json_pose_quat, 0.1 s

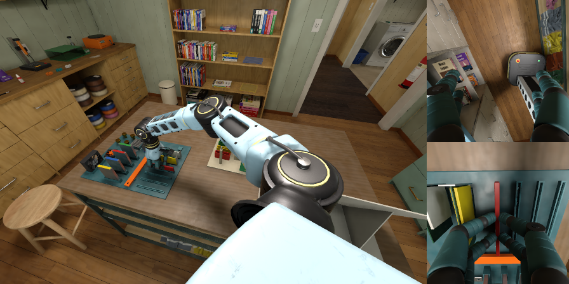R 577 -310 49, 0 0 -100, -35 94 0, 0, tips 19 -9 130, 19 7 130, -19 7 131, -19 -9 130. L 300 358 231, 0 0 -100, 0 -100 0, 112, tips 19 66 131, 19 -66 131, -19 -66 131, -19 66 131. Base. Head -55 44. Camera 100 -67 658, 41 -59 -70, -82 -57 0
{"right": {"position": [0.577, -0.310, 0.049], "rotation": [0.000, -0.176, 0.984, 0.001], "gripper": 0.000, "thumb": [0.019, -0.009, 0.130], "index": [0.019, 0.007, 0.130], "middle": [-0.019, 0.007, 0.131], "ring": [-0.019, -0.009, 0.130]}, "left": {"position": [0.300, 0.358, 0.231], "rotation": [0.000, -1.000, 0.000, -0.001], "gripper": 0.112, "thumb": [0.019, 0.066, 0.131], "index": [0.019, -0.066, 0.131], "middle": [-0.019, -0.066, 0.131], "ring": [-0.019, 0.066, 0.131]}, "base": [0.000, 0.000, 0.000], "head": [-0.958, 0.769]}

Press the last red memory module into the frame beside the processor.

{"right": {"position": [0.572, -0.314, 0.070], "thumb": [0.019, 0.011, 0.118], "index": [0.019, -0.023, 0.110], "middle": [-0.019, -0.023, 0.110], "ring": [-0.019, 0.021, 0.110]}}
